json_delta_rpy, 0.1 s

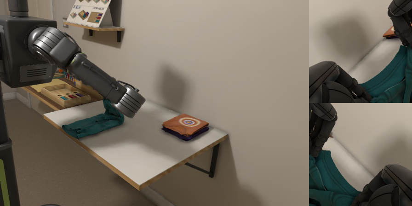R 471 -69 897, 22 18 -96, 92 28 27, 0, tips 10 44 101, 17 32 102, 1 48 109, -11 38 102, -23 40 92. L 477 56 898, 21 -18 -96, -92 30 -26, 0, tips 13 -39 103, 19 -46 107, 3 -39 103, -11 -38 102, -23 -40 91. Base. Camera -318 -1037 1385, 69 63 -35, 69 -72 7

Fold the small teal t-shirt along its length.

{"right": {"position": {"x": -15.3, "y": 0.9, "z": -0.5}, "rotation": {"roll": 0.6, "pitch": -2.4, "yaw": 0.4}}, "left": {"position": {"x": -14.2, "y": 1.2, "z": -1.5}, "rotation": {"roll": -0.3, "pitch": -2.5, "yaw": -0.3}}}
